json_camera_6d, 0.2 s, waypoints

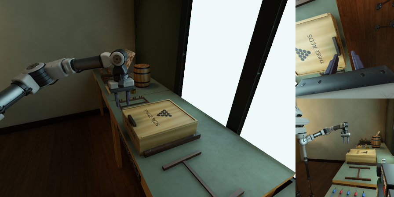R -124 24 737, 0 90 44, -91 19 -37, 40. Base. Camera 576, 1 -90 -44
{"arm": {"position": [-0.124, 0.024, 0.737], "rotation": [0.418, 0.403, -0.814, -0.908, 0.187, -0.374], "gripper": 0.040}, "base": [0.000, 0.000, 0.000]}

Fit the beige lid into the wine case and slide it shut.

{"arm": {"position": [-0.125, 0.022, 0.736], "rotation": [0.419, 0.399, -0.816, -0.908, 0.183, -0.377], "gripper": 0.040}, "base": [-0.001, 0.000, 0.000]}
